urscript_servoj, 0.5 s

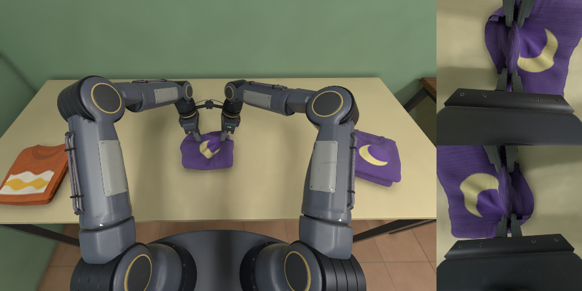R joints 2 64 31 69 -36 67 -53, 553 -20 34, -13 21 -97, 99 0 -14, 7. L joints -3 56 9 73 -16 61 -70, 553 84 33, -13 -21 -97, -99 0 13, 9. Torso joints 476. Base. Head 0 54. Camera 47 0 680, 58 0 -81, 0 -100 0
servoj([0.0270, 1.1116, 0.5408, 1.1973, -0.6342, 1.1702, -0.9275]) # right
rq_move(238) # right
servoj([-0.0540, 0.9752, 0.1591, 1.2687, -0.2854, 1.0697, -1.2192]) # left
rq_move(235) # left
set_torso([0.476])
set_base([0.000, 0.000, 0.0000])
set_head([-0.0016, 0.9484])

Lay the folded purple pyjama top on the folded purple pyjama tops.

servoj([0.0241, 0.9381, 0.5412, 1.4059, -0.6784, 1.0248, -0.8441]) # right
rq_move(241) # right
servoj([-0.0811, 0.7988, 0.1574, 1.4656, -0.3198, 0.9258, -1.1793]) # left
rq_move(245) # left
set_base([0.000, 0.000, -0.0002])
